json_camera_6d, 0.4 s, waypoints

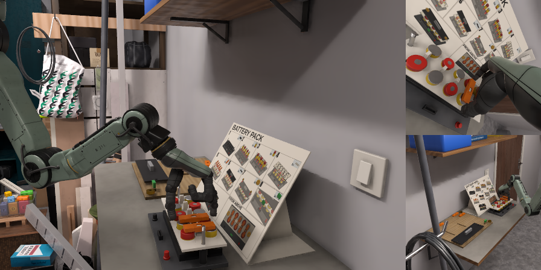R -24 191 810, 4 100 -5, 96 -3 26, 58, tips 19 4 149, 20 108 150, 8 53 89, -13 49 79. Base. Camera 453, 2 -98 -20
{"arm": {"position": [-0.024, 0.191, 0.810], "rotation": [-0.263, 0.059, 0.963, 0.964, -0.026, 0.264], "gripper": 0.058, "thumb": [0.019, 0.004, 0.149], "index": [0.020, 0.108, 0.150], "middle": [0.008, 0.053, 0.089], "ring": [-0.013, 0.049, 0.079]}, "base": [0.000, 0.000, 0.000]}

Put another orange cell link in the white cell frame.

{"arm": {"position": [-0.028, 0.047, 0.794], "rotation": [-0.222, 0.039, 0.974, 0.974, -0.033, 0.223], "gripper": 0.058, "thumb": [0.019, 0.004, 0.149], "index": [0.020, 0.109, 0.150], "middle": [0.008, 0.053, 0.089], "ring": [-0.013, 0.049, 0.079]}, "base": [0.000, 0.000, 0.000]}
